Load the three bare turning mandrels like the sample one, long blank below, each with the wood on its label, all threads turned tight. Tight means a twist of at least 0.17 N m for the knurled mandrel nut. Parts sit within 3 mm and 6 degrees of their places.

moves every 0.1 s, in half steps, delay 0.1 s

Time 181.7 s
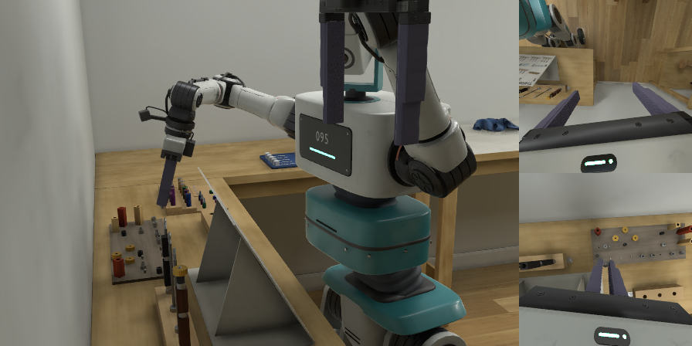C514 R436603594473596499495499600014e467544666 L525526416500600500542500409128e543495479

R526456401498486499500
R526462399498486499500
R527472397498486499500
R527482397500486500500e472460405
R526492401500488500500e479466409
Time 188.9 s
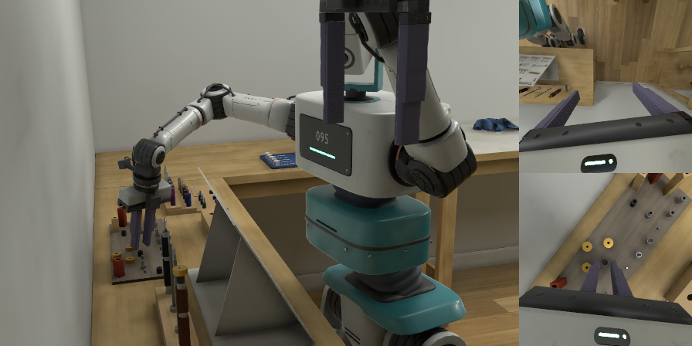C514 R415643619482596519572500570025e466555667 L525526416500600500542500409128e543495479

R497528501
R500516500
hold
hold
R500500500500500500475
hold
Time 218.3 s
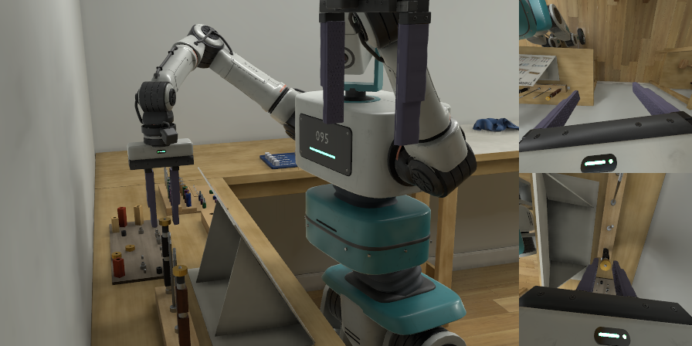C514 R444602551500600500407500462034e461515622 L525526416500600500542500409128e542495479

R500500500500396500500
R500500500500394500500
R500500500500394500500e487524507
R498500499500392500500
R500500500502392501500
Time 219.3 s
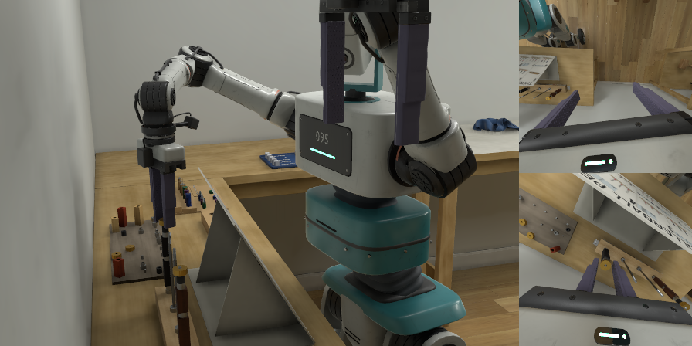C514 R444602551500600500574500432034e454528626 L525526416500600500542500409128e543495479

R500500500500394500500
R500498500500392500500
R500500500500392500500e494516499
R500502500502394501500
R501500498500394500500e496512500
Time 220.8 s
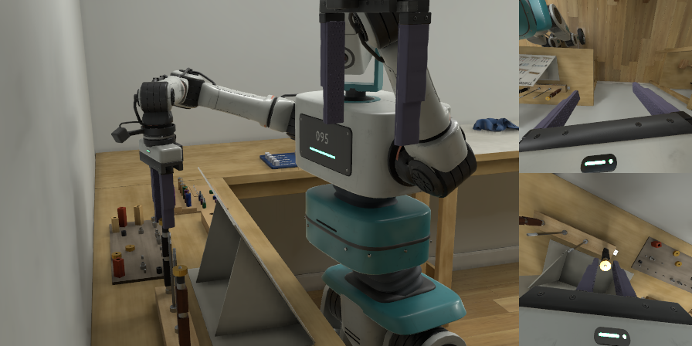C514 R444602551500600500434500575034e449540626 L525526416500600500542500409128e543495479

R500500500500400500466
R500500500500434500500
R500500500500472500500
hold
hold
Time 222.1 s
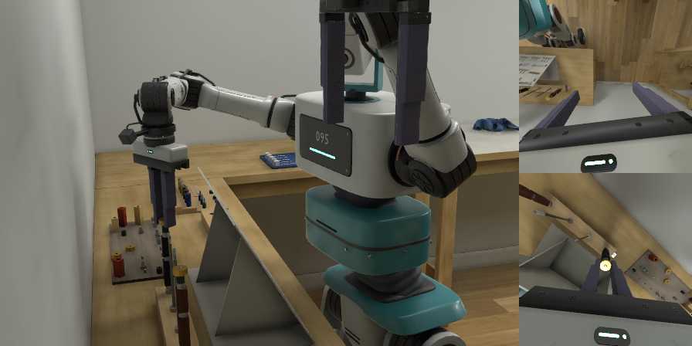C514 R444602551500600500444500583024e449540626 L525526416500600500542500409128e543495479

R500500500500608500500
R500500500500608500500e504484500
R500500500499608502500
R500500500499608502500
R500500500500608500500e506484501
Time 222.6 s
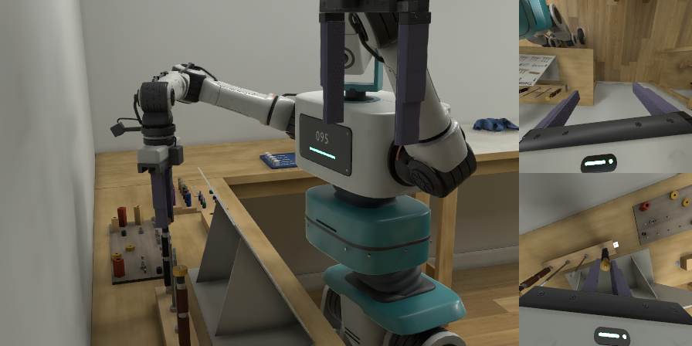C514 R444602551500600500541500591024e450536626 L525526416500600500542500409128e543495479

R500500500500608500500
R500500500500608500500
R500500500500608500500e506482501
R500500500500608500500
R500500500500608500500e507480499
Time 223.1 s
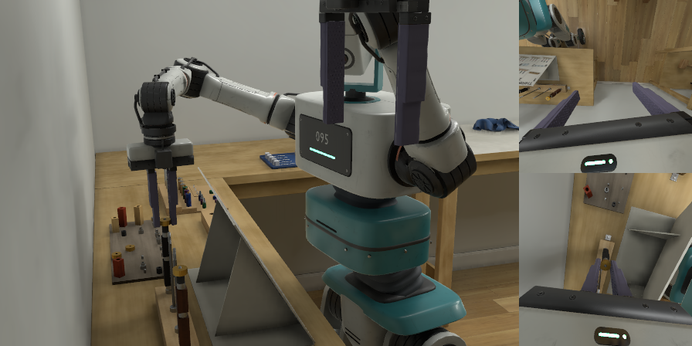C514 R444602551500600500599500513024e452532626 L525526416500600500542500409128e543495479

R500500500500608500500
R500500500500608500500e510480498
R500500500500608500500
R500500500500608500500
R500500500500608500500e510478498
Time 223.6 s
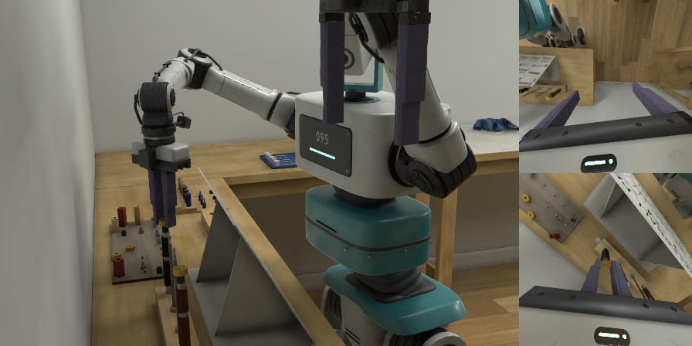C514 R444602551500600500563500422024e454527625 L525526416500600500542500409128e543495479

R500500500500608500500
R500500500500606500500e512476495
R500500500500606500500
R500500500500608500500
R500500500500608500500e515474492
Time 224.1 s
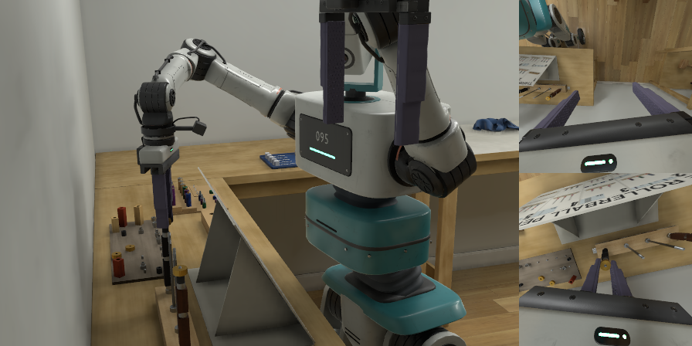C514 R444602551500600500477500403024e457522624 L525526416500600500542500409128e543495479

R500500500500608500500
R500500500500608500500
R500500500500600500511e516474490
R500500500500562500500
R500500500500522500500
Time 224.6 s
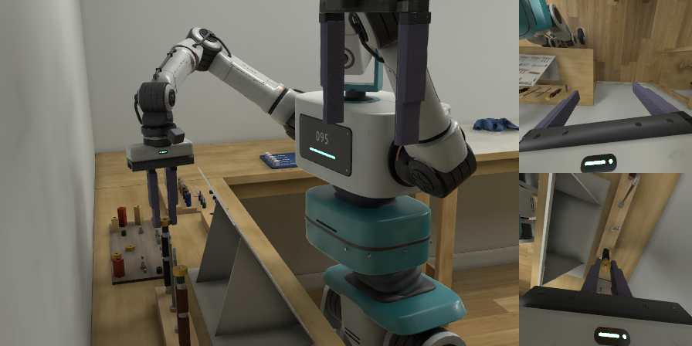C514 R444602551500600500404500472024e461514622 L525526416500600500542500409128e543495479

hold
hold
hold
R500500500500492500500
R500500500500454500500
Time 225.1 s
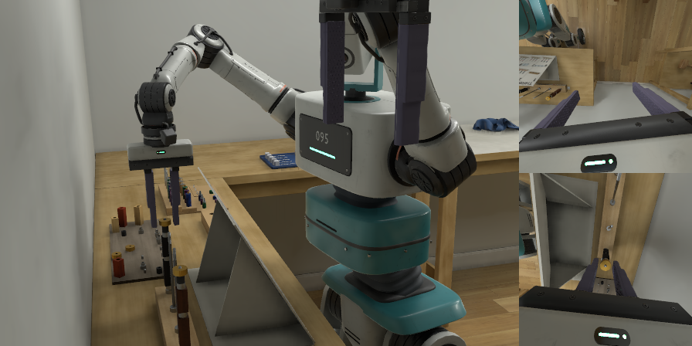C514 R444602551500600500403500475035e461514622 L525526416500600500542500409128e543495479

R500500500500414500500
R497500501500396500500e485524508
R500500500500392500500
R500500500500392500500
R500500500500392500500e488522505
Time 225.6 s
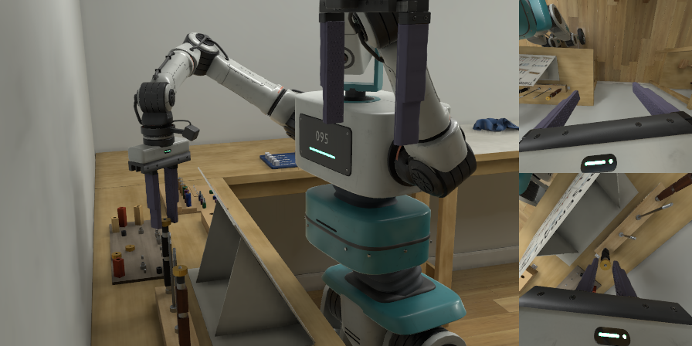C514 R444602551500600500454500411035e457521624 L525526416500600500542500409128e543495479

R500500500500392500500
R500500500500390500500
R500500500500390500500e489520504
R500500500500392500500
R500500500500392500500e493516501
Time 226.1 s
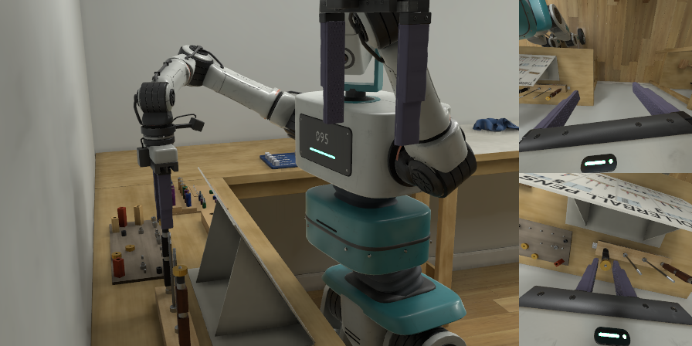C514 R444602551500600500552500415035e454527625 L525526416500600500542500409128e542495479

R500502500500392500500
R500500500499392502500
R500500500500390500500e493516501
R500500500500390500500
R500500500500392500500
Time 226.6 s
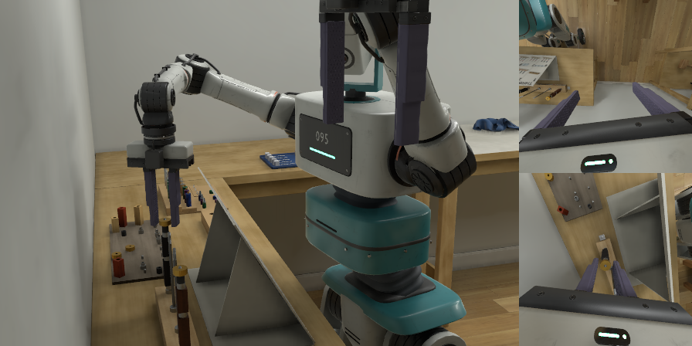C514 R444602551500600500600500501035e452532626 L525526416500600500542500409128e543495479

R500500500500392500500e496514500
R500500500500392500500
R501500498499392502500
R500500500499392502500e496512500
R500500500500390500500
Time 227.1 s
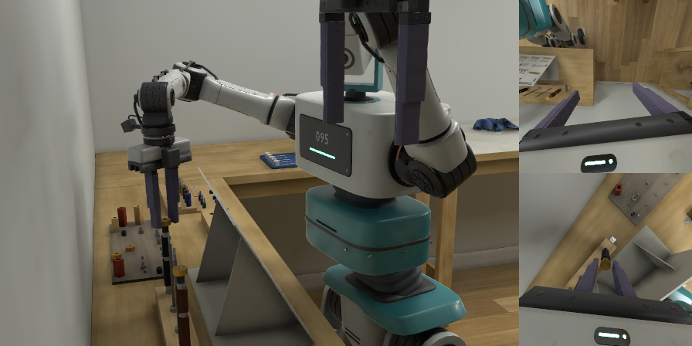C514 R444602551500600500552500586035e450537626 L525526416500600500542500409128e543495479

R500500500500398500465
R500500500500434500500e498506499
R500500500500472500500
R500500500500492500500
hold
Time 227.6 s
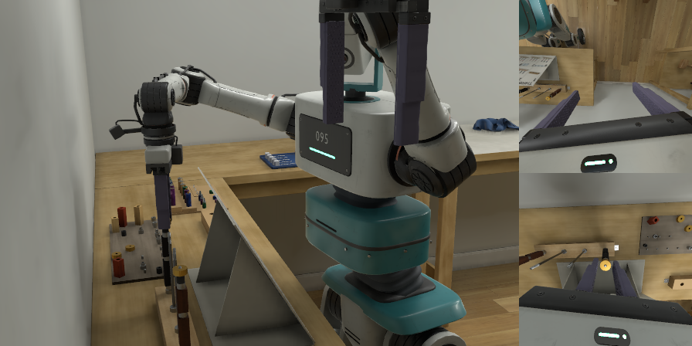C514 R444602551500600500492500600031e450538626 L525526416500600500542500409128e543495479

hold
hold
hold
R500500500500544500500
R500500500500586500500
R500500500500600500500e504486500
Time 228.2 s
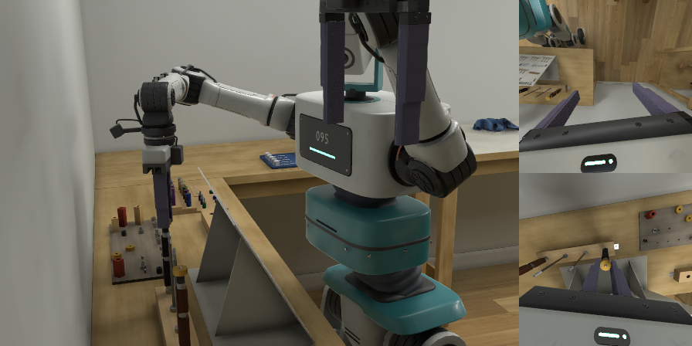C514 R444602551500600500523500597024e450538626 L525526416500600500542500409128e543495479

R500500500500602500500
R500500500500604500500e506482501
R500500500500604500500
R500500500500602500500e507482499
R500500500500602500500
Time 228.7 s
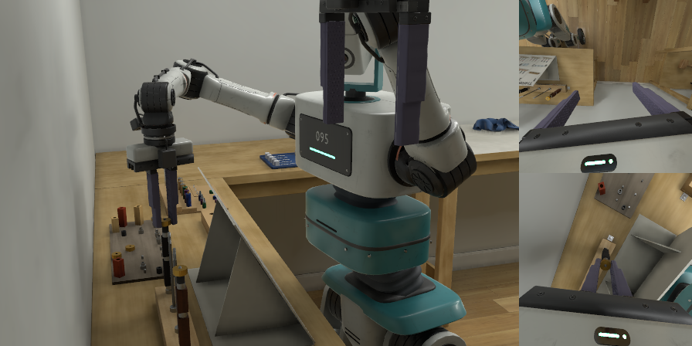C514 R444602551500600500593500536024e451533626 L525526416500600500542500409128e543495479

R500500500500602500500
R500500500500602500500e505484498
R500500500500602500500
R500500500500604500500e508480497
R500500500500604500500
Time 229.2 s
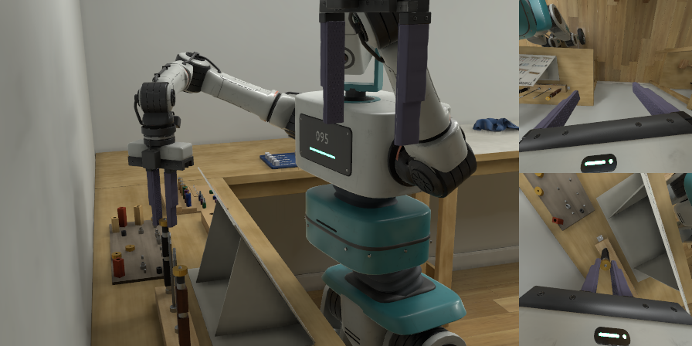C514 R444602551500600500583500444024e453529626 L525526416500600500542500409128e543495479

R500500500500604500500e509480496
R500500500500604500500
R500500500500604500500e511478496
R500500500500604500500
R500500500500604500500
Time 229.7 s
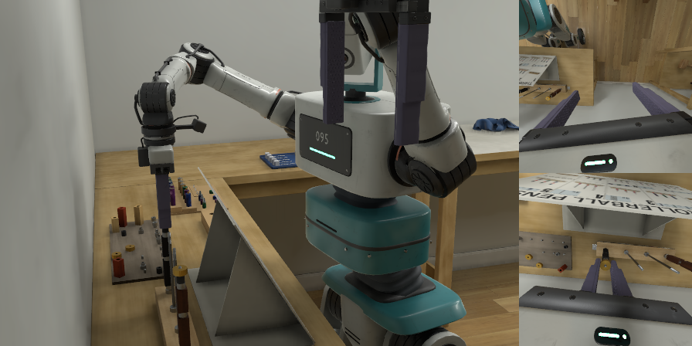C514 R444602551500600500501500400025e456524625 L525526416500600500542500409128e543495479

R500500500500606500500e512478495
R500500500500598500500
R500500500500560500500
R500500500500522500500
hold
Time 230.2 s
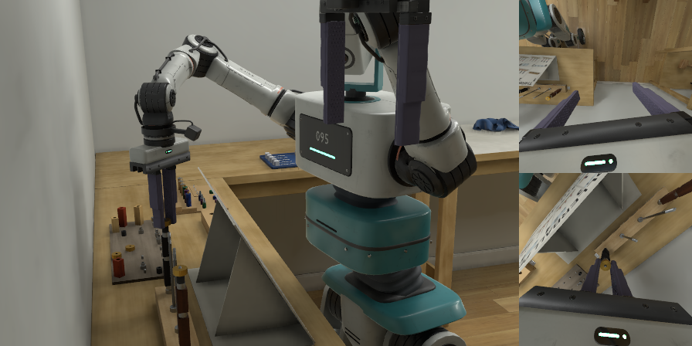C514 R444602551500600500440500420024e458520624 L525526416500600500542500409128e543495479

hold
R500500500500538500500e509486496
R500500500500574500500
R500500500500588500500
R500500500500582500500
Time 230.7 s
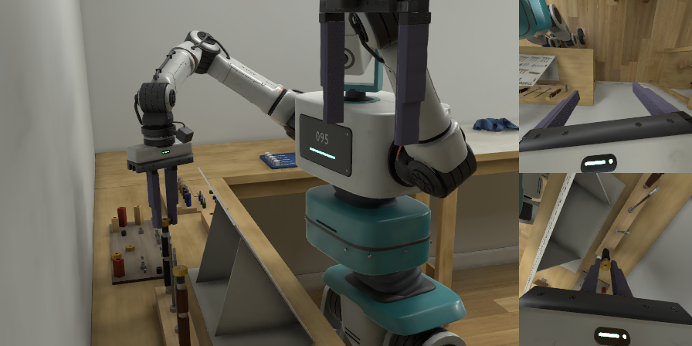C514 R444602551500600500412500453024e460517623 L525526416500600500542500409128e543495479

R499500502500552500500e510484494
hold
hold
R500500500
R500500500500500500511
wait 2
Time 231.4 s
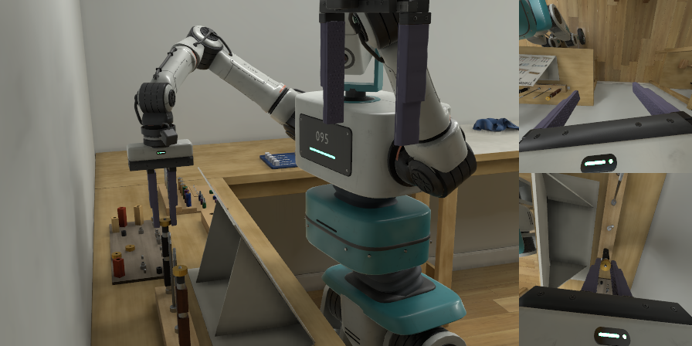C514 R444602551500600500404500474024e461515622 L525526416500600500542500409128e543495479

hold
hold
hold
R500496500
R500482500
R498466504500496500500
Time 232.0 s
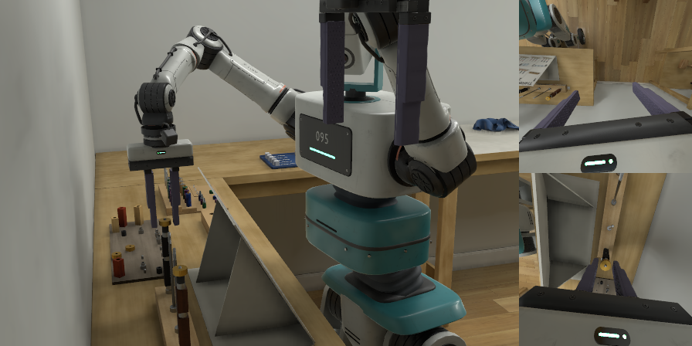C514 R444601551500600500404500474035e461514622 L525526416500600500542500409128e543495479

R494452521500480500500
R487450543498460499500
R480474562496440498500
R475506577496424498500e495536576
R472522582497418496500e497542572
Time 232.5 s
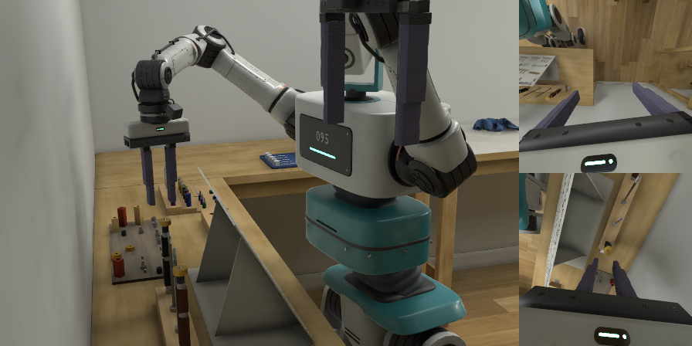C514 R441592562501600498419500442035e462518637 L525526416500600500542500409128e543495479

R473526580497416496497e500546567
R475530579500416496500
R475534579500416496500
R475534577500418496500
R475534577502418496500e507536539
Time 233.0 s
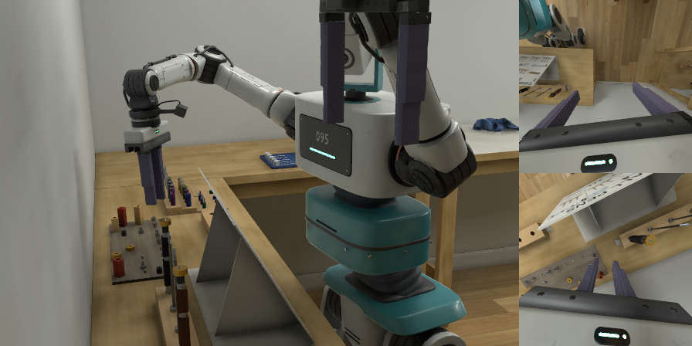C514 R433600584507600498484500401032e462532653 L525526416500600500542500409128e543495479

R475536577502416496500e508530533
R474536579502416496500e509530531
R474536579504416497500e511526528
R475536577504416497497
R473534576504416497500
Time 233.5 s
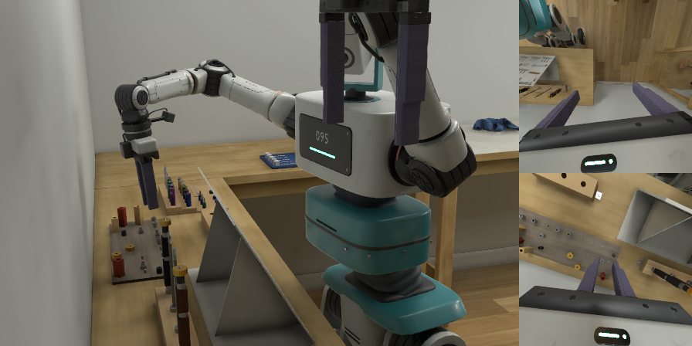C514 R426610605509599506559500419032e465540662 L525526416500600500542500409128e543495479

R473536576505418498500
R475536577505416498500
R476536578505416498500
R474534579506416501500
R475534577506416501500
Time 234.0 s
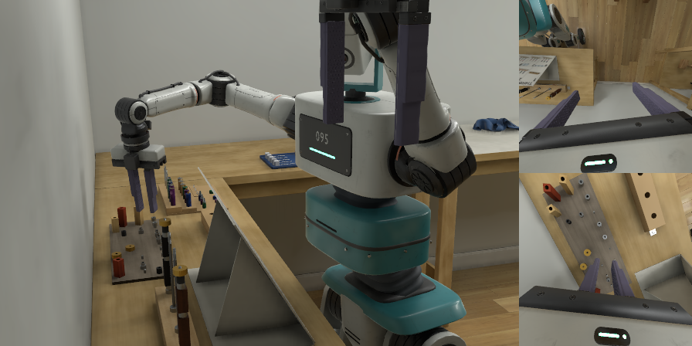C514 R419620627503599515599500484029e471549671 L525526416500600500542500409128e543495479

R475534577506416501500
R475536577505418503497
R475536577505418503500
R475536577505416503500
R473536576504416504500
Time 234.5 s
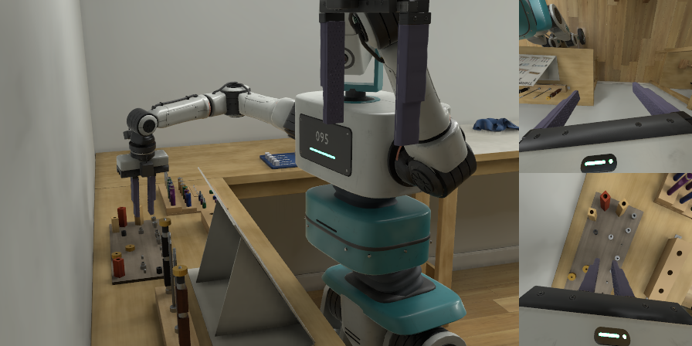C514 R412630648488598516581500558029e483559681 L525526416500600500542500409128e543495479

R475538572503422504500
R484538550503448504500
R493534523501474503500
R497520505502490501500
hold
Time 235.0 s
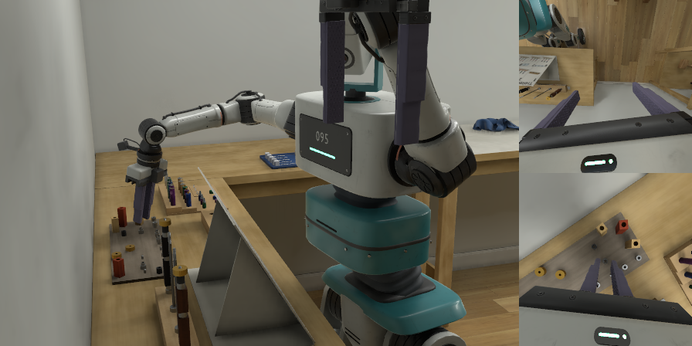C514 R408639661479597510544500590026e489563685 L525526416500600500542500409128e543495479

hold
R500498500
hold
R500500500
R500508500
R497522501
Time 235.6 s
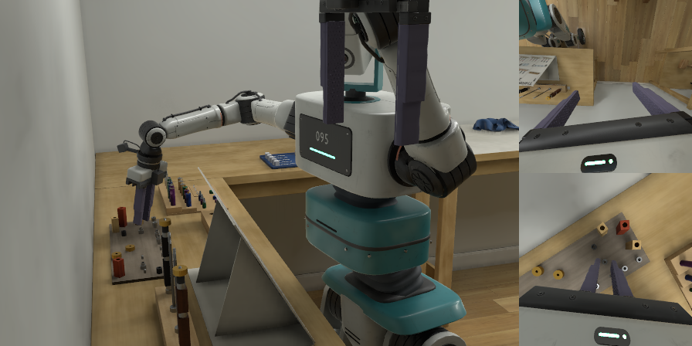C514 R408640661479597510544500590026e489563685 L525526416500600500542500409128e543495479

R496532500
R497534501
R500526500
R500512500
hold
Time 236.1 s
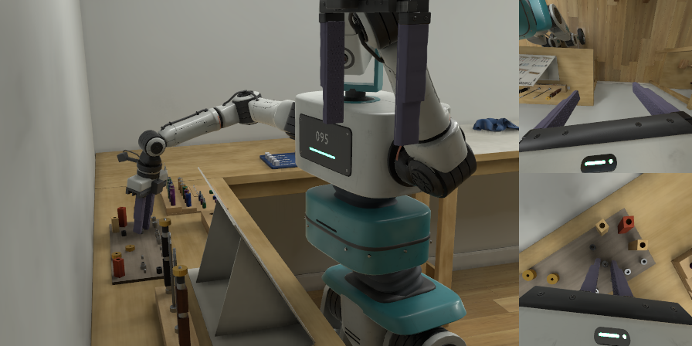C514 R407647661479597510544500590026e487562684 L525526416500600500542500409128e543495479

hold
R500500500500500500474
hold
hold
hold
hold
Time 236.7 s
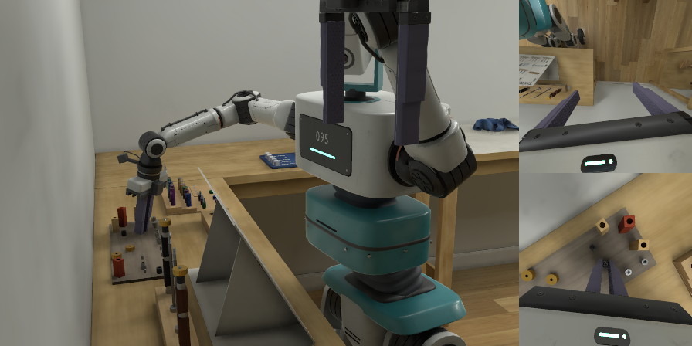C514 R407647661479597510544500590014e487562684 L525526416500600500542500409128e543495479

hold
R500490500
R500474500
R505454485500496500500
R515440458500492500500
R523436433500490500500
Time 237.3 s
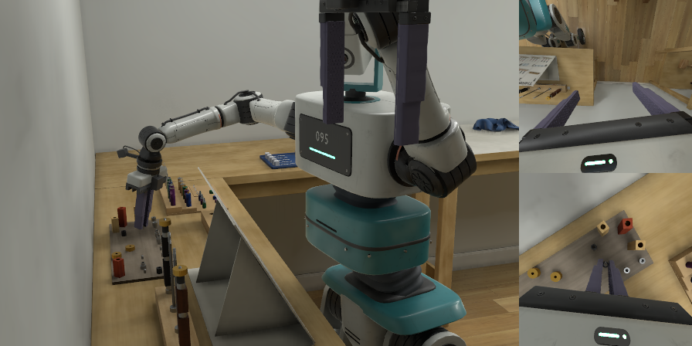C514 R408640659479597510542500591014e489563685 L525526416500600500542500409128e543495479

R529444416501488498500
R534452407499486497500
R534454405498484499500
R534454405498484499500
R534454403498484499500
